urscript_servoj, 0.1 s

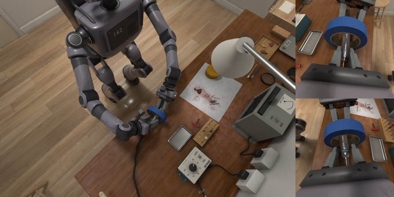R joints 60 31 -26 58 -92 93 -96, 592 -241 46, 15 74 -65, 91 15 38, 42. L joints 67 -10 -51 52 63 -56 133, 584 -168 39, 30 -73 -62, -94 -12 -31, 25. Torso joints 211. Camera 738 -443 913, -27 29 -92, 72 69 1
servoj([1.0528, 0.5364, -0.4504, 1.0064, -1.6109, 1.6225, -1.6769]) # right
rq_move(142) # right
servoj([1.1662, -0.1795, -0.8943, 0.9038, 1.1038, -0.9811, 2.3248]) # left
rq_move(188) # left
set_torso([0.211])

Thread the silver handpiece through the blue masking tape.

servoj([1.0504, 0.5429, -0.4395, 1.0112, -1.6013, 1.6197, -1.6862]) # right
servoj([1.1642, -0.1777, -0.8933, 0.9094, 1.1044, -0.9789, 2.3263]) # left
rq_move(255) # left
